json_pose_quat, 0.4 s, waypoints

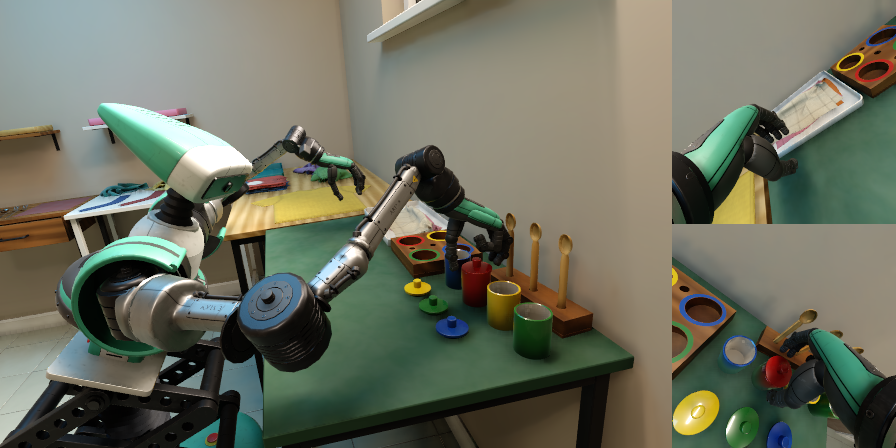R 725 -205 865, 0 1 -100, 100 1 0, 65, tips 15 7 124, 24 87 125, 6 87 125, -10 41 67, -21 39 59. L 587 284 902, 18 -1 -98, -98 5 -18, 41, tips 14 -19 124, 21 -75 125, 4 -75 126, -13 -75 122, -28 -77 109. Base. Camera 397 -838 1189, 12 94 -31, 98 -16 -11
{"right": {"position": [0.725, -0.205, 0.865], "rotation": [0.002, -0.703, -0.711, -0.003], "gripper": 0.065, "thumb": [0.015, 0.007, 0.124], "index": [0.024, 0.087, 0.125], "middle": [0.006, 0.087, 0.125], "ring": [-0.010, 0.041, 0.067], "little": [-0.021, 0.039, 0.059]}, "left": {"position": [0.587, 0.284, 0.902], "rotation": [0.064, -0.686, 0.722, -0.065], "gripper": 0.041, "thumb": [0.014, -0.019, 0.124], "index": [0.021, -0.075, 0.125], "middle": [0.004, -0.075, 0.126], "ring": [-0.013, -0.075, 0.122], "little": [-0.028, -0.077, 0.109]}, "base": [0.000, 0.000, 0.000]}

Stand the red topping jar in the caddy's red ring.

{"right": {"position": [0.724, -0.205, 0.843], "gripper": 0.066, "thumb": [0.015, 0.006, 0.124], "ring": [-0.010, 0.041, 0.066]}, "left": {"thumb": [0.015, -0.019, 0.124], "middle": [0.004, -0.074, 0.126], "little": [-0.028, -0.076, 0.109]}}
